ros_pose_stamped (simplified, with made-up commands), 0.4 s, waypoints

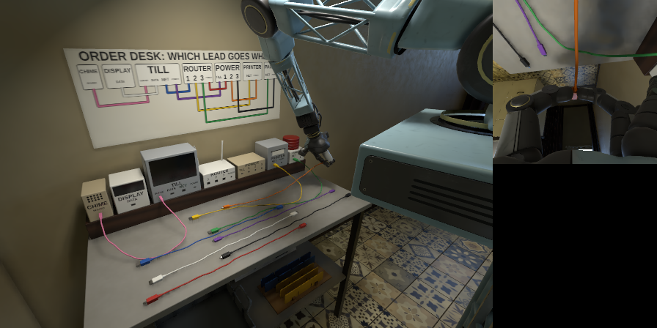R 557 -433 923, -12 -47 -87, 93 -36 6, 5, tips 0 -15 157, 30 126 155, 0 13 160, -30 126 156. Base. Camera 67 530 1366, 68 -62 -40, -68 -73 -2
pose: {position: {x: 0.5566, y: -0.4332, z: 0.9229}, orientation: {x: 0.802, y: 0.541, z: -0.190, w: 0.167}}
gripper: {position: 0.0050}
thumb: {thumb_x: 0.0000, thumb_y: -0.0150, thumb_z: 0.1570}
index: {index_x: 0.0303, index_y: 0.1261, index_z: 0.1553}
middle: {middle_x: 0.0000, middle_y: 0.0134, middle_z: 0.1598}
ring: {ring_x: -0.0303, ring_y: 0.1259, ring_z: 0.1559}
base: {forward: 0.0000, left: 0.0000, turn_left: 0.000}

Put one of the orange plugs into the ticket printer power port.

pose: {position: {x: 0.5834, y: -0.3746, z: 0.9277}, orientation: {x: 0.760, y: 0.595, z: -0.182, w: 0.189}}
gripper: {position: 0.0000}
thumb: {thumb_x: 0.0000, thumb_y: 0.0008, thumb_z: 0.1465}
index: {index_x: 0.0303, index_y: 0.1257, index_z: 0.1547}
middle: {middle_x: 0.0000, middle_y: -0.0142, middle_z: 0.1413}
ring: {ring_x: -0.0303, ring_y: 0.1259, ring_z: 0.1560}
